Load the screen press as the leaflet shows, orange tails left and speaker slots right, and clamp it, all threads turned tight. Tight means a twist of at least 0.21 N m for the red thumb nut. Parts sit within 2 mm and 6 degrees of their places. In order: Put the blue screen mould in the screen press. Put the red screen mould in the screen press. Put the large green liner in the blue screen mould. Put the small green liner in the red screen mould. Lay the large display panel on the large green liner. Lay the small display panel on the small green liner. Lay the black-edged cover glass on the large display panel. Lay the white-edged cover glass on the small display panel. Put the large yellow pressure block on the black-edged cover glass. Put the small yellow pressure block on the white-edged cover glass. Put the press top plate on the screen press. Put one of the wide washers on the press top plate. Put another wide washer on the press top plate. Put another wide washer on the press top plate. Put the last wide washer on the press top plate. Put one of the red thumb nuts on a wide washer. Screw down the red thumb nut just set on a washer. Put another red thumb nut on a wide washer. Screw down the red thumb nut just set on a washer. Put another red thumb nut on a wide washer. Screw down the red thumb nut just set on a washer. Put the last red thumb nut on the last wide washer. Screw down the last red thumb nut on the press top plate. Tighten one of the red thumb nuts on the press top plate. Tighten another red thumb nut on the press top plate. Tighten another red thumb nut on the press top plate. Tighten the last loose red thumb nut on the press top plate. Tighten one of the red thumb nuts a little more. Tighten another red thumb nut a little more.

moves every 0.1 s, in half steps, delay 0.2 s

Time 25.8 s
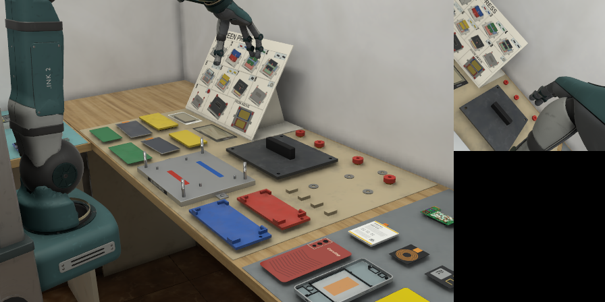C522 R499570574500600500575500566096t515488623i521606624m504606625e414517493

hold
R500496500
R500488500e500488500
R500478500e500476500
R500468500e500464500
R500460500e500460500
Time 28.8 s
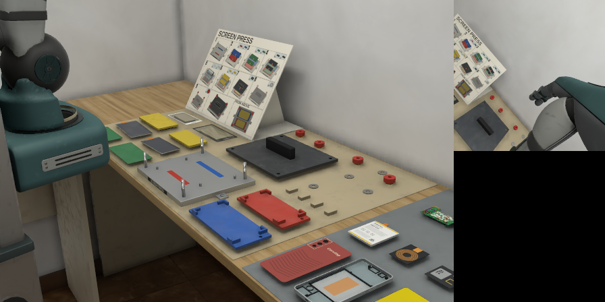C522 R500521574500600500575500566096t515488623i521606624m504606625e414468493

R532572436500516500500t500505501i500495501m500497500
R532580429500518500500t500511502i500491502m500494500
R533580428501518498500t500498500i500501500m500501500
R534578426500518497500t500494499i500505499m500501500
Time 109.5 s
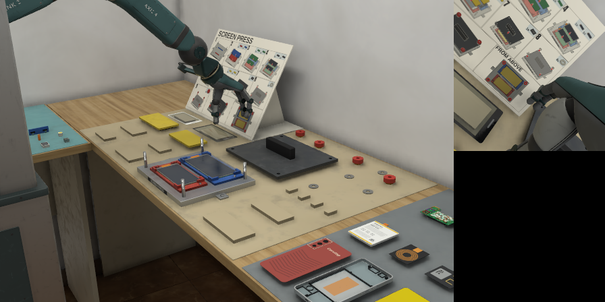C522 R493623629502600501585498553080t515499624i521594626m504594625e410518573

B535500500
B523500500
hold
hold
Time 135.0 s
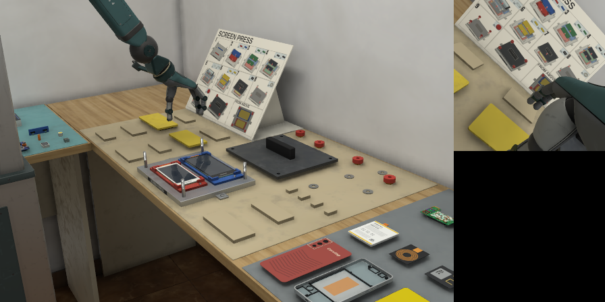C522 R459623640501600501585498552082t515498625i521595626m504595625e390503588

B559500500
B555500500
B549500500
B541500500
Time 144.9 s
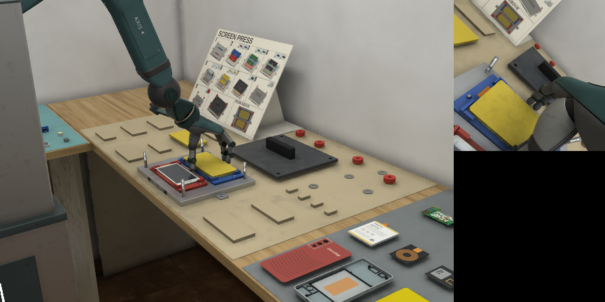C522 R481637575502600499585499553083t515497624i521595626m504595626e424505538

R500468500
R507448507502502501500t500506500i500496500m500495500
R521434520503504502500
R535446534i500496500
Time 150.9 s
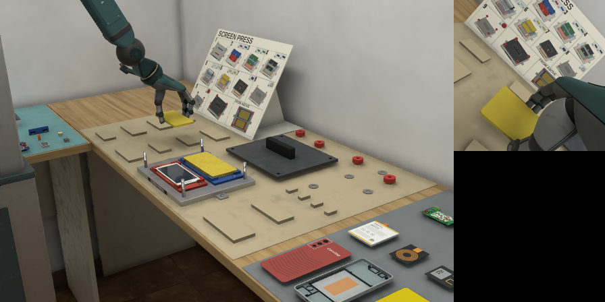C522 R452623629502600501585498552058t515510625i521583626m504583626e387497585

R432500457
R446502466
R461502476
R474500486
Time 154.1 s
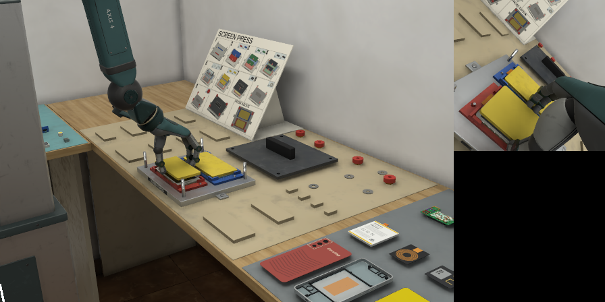C522 R461634563503600499585498553058t516510624i521583626m504583626e418497534

hold
hold
R500500500t500506500i500497500m500497500
Rt500502500i500499500m500499500
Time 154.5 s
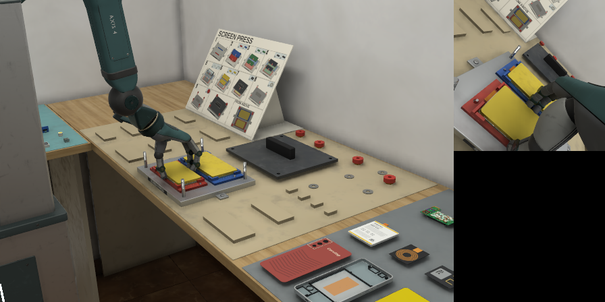C522 R461637563503600499585498553058t516510624i521583626m504583626e420499535

Rt500499500i500501500m500501500
Rt500497500i500503500m500504500
Rt500495500i500505500m500505500
Rt500495500i500505500m500505500
Rt500497500i500503500m500503500
Rm500501500
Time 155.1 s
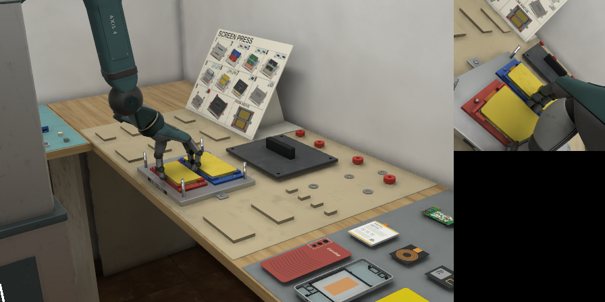C522 R461637563503600499585498553067t516506624i521587626m504588626e420499535

R500498500
R500482500
R500464500
R500452500502502501500
R501448498502506504500
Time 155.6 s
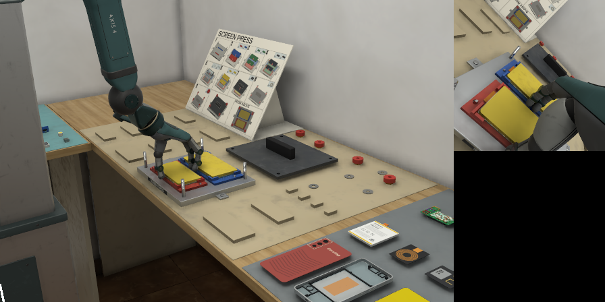C522 R461635563503600499585498553071t516504624i521589626m504589626e419497534

R501458498
R500470500502502501500
R500486500502502501500
R500496500
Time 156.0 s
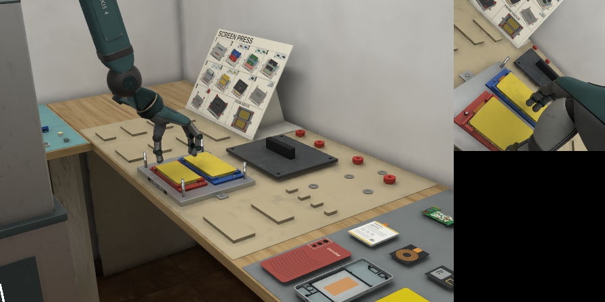C522 R461625563502600500586498551071t516504624i521589626m504589626e412490530

hold
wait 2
Rt499499500i500502500m500501499
Rt499494500i501508500m501505500
Rt500488500i502512500m502511500
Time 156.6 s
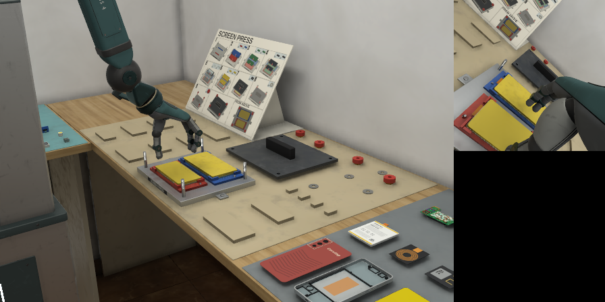C522 R461623563501600501586499550071t516504624i521589626m504589626e411488530

Rt500486499i502511499m502514500
Ri501507499m502512500
Rt500495499i501504499
hold
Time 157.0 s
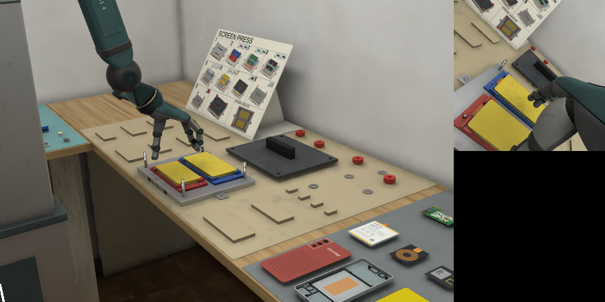C522 R461623563501600501586499550096t515491624i523602625m506602626e411488530

hold
R520500510t500507502i500494501m500494500
R541500521t500514502i500488501m500488500
R566500534498498499500i500490500
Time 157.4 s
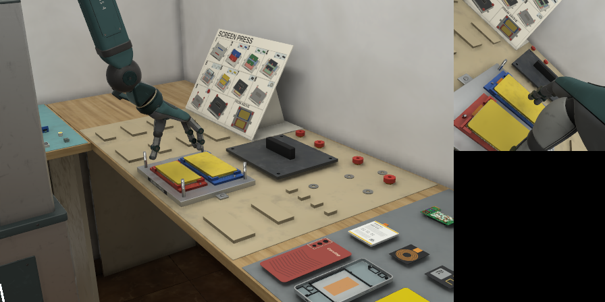C522 R462623563501600501586499550096t515488623i524604625m507606626e411488530

R583500545t500510500i500494499m500489500
R592500549i500493499m500489500
R594500550i500490499m500489499
R592498549499498497500t500502498i500490499m500488499
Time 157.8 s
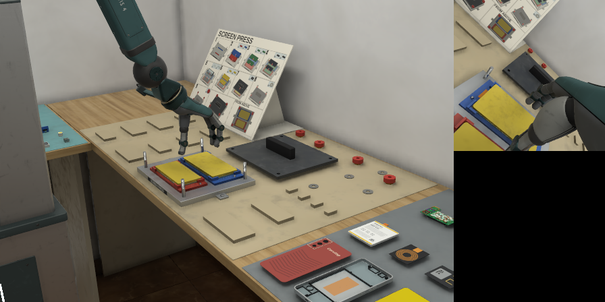C522 R477623571501600500586499551074t515503627i524592626m507592626e415493532

R592498549t500508499i500488500m500488500
R592498549t500511500i500488501m500488501
R594500550499498497500t500512500i500495500m500495500
R592500549t500511500i500495500m500496500
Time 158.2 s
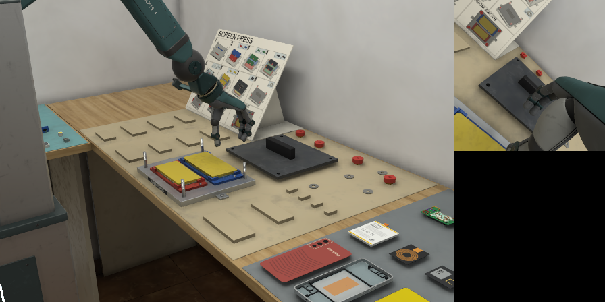C522 R498623582502600499586499552053t515509624i524577625m507577625e423503536

R589500546t500499500
R578498542t500502499i500495499m500495499
R566498534499498497500t500504500i500499500m500499500
R546500524t500505500
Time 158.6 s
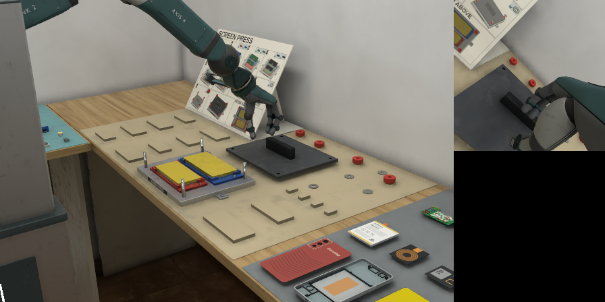C522 R517623592502600498585499552039t515517624i524571625m507571625e430517540

R530500516t500504500
R514500509t500503500i500498500m500499500
R503500502t500501500i500500499m499500500
Ri500501500m500501500
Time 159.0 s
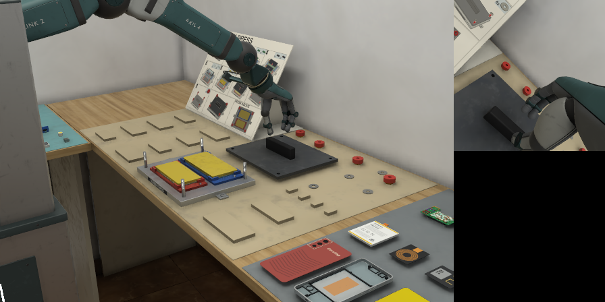C522 R527623597503600497585499553033t515522624i524570625m507570625e434529542

Ri500501500m500501500
R500502500t500499500i500502500m500501500
R502518497i500501500
R502536494
R500544496
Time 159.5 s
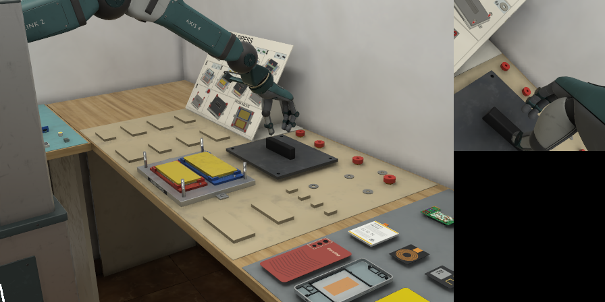C522 R527623597503600498585498553033t515523624i524570625m506571625e435530542

R501542498501500498500
R501534498
R499528497
R500516500
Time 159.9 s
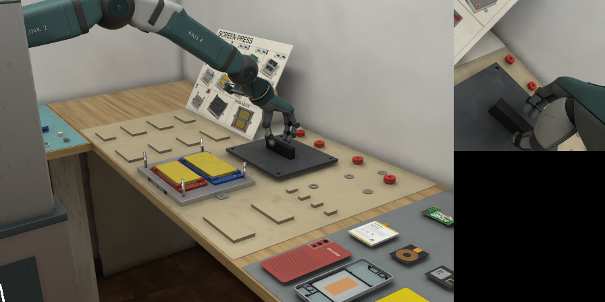C522 R527632596504600498585498553034t515522624i524571625m506571625e436535542

hold
hold
Rt500505500i500496500m500495500
hold
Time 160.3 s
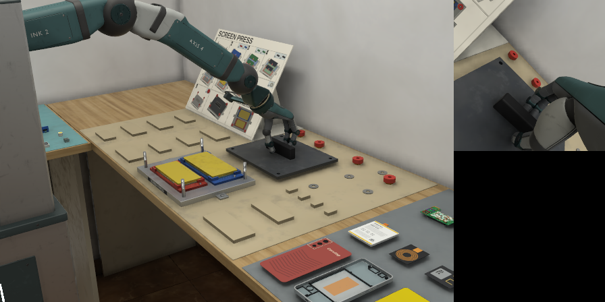C522 R527636596504600498585498553034t515522624i524571625m506571625e436538542

Ri500496500m500495500
Rt500504500i500496500m500495500
Rt500504500i500496500m500495500
Rt500504500i500496500m500495500
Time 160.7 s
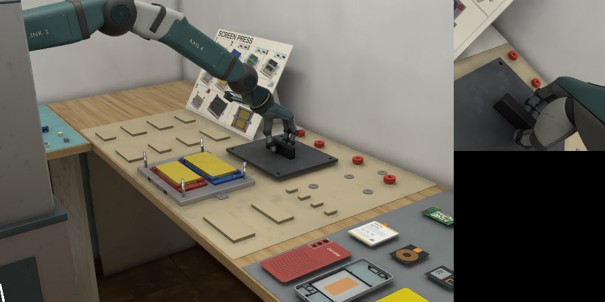C522 R527636596504600498585498553025t515527624i524567625m506566625e436538542

Rt500504500i500496500m500499499
Rt500504500i500495500m500500499
Rt500504500i499500500
Rt500504499i499497499m500496499
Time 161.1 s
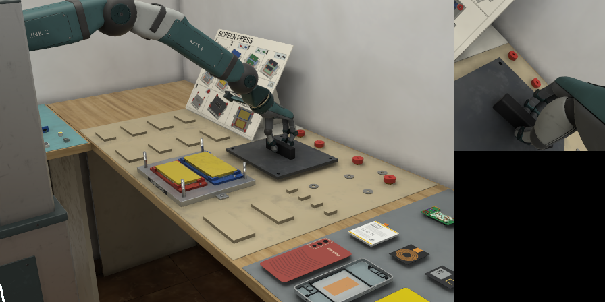C522 R527636596504600498585498553017t515532624i524563625m506563626e436538542

Rt501515495i499492497m500491497
Rt503524490i498486495m499486494
Rt503527488i498485494m499486493
Rm499485493
Ri498485495
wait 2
R498488499
R498478499
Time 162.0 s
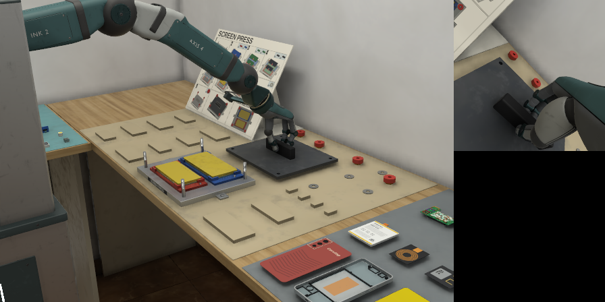C522 R527636596504600498585498553012t515534624i524561625m506561625e436538542

R500466500
R503452499
R500434500
R497430498
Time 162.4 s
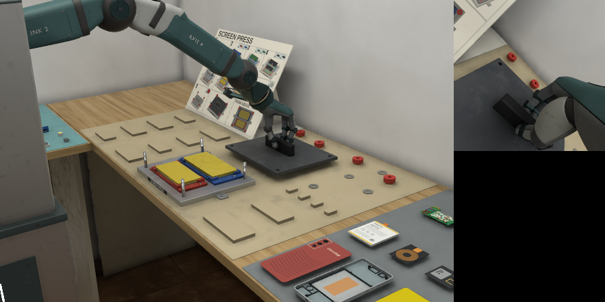C522 R527632596504600498585498553012t515534624i524561625m506561625e436536542

R480438490
R459456479
R443472471
R431486466
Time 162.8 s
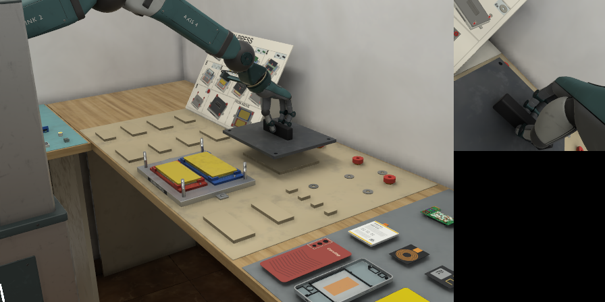C522 R524621595504600498585498553012t515534624i524561625m506561625e434526541

R427494466
R427494466501500503500
R426492463
R426492463
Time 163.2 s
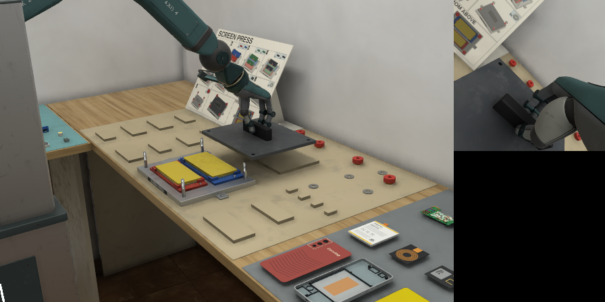C522 R510619588504600498585497553012t515534624i524561625m506561625e428511538

R426494463
R427494466
R427494466501500503500
R430494465
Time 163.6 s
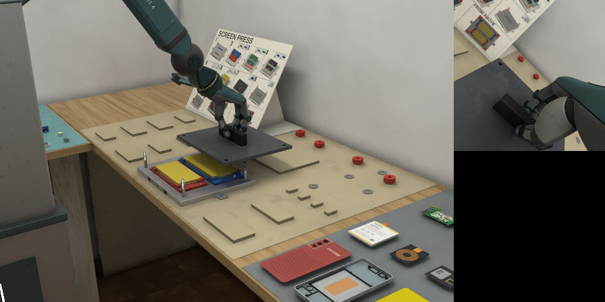C522 R493619580504600499585498553012t515534624i524561625m506561625e421500535

R435494468
R443494471
R453494477
R462494481
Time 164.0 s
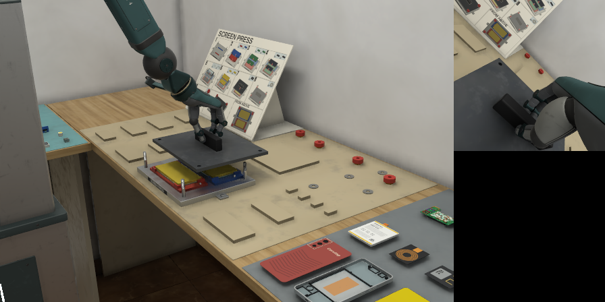C522 R479619573503600499585498553012t516534624i524561625m506561625e415493532

R471494486
R480494490
hold
R497494498
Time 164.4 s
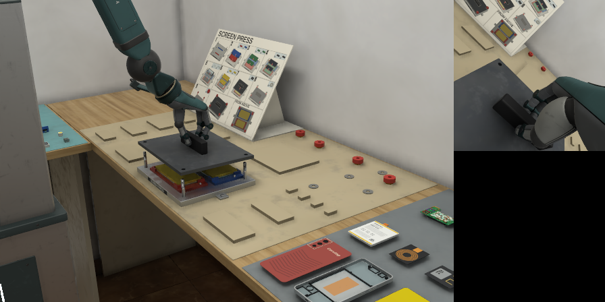C522 R471619569503600499585498553012t515534624i524561625m506561625e412489530

hold
hold
R502498501499502502500
R503502502
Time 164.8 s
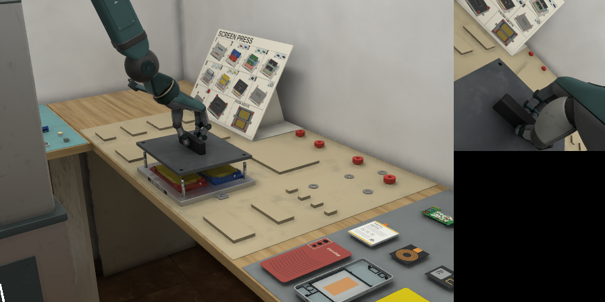C522 R470619569502600499585498553012t515534624i524561625m506561625e412489530

R502500501499500502500
R500494500
hold
hold
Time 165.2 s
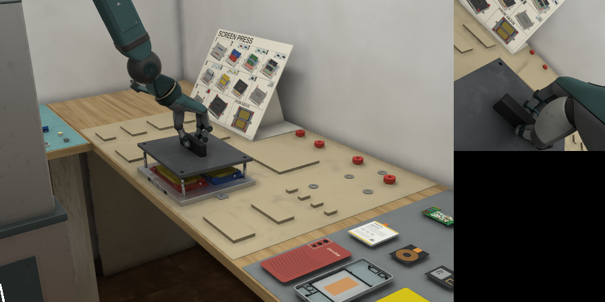C522 R471621569501600499585500553012t515534624i524561625m506561625e413490531

R501496498
R501502498m499487494
R500504500
R500504500
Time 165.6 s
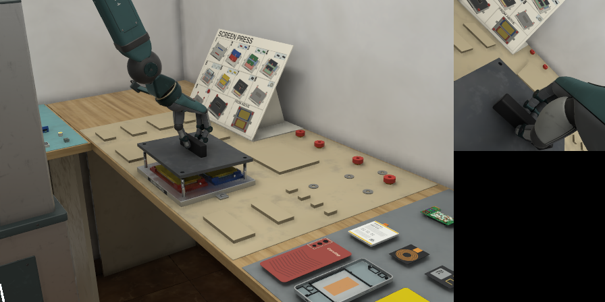C522 R471621569501600499585500553012t515534624i524561625m506561625e413490531

R498502499501500498500
R497502498502500497500
R497504498502500497500
R498502499502500497500
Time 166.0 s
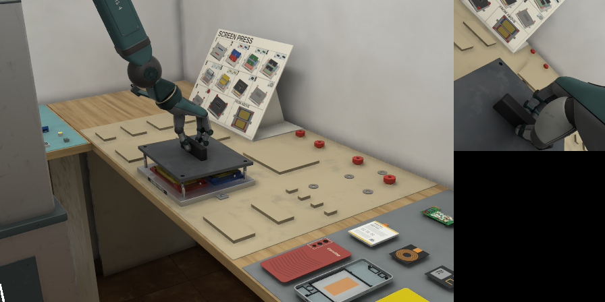C522 R471623569502600499585499553012t515534624i524561625m505561625e414492532

R498500499
hold
hold
R500492500
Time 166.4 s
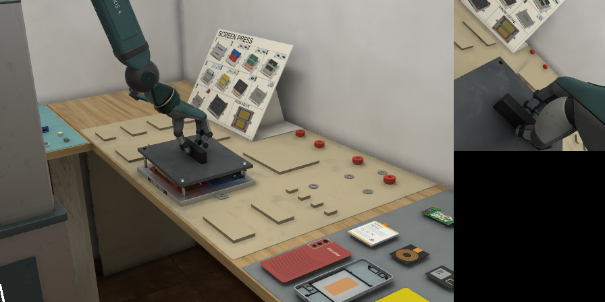C522 R471625569504600500585497553012t515534624i524561625m505561625e415493532

hold
hold
R500498500
R498506499
R498512499
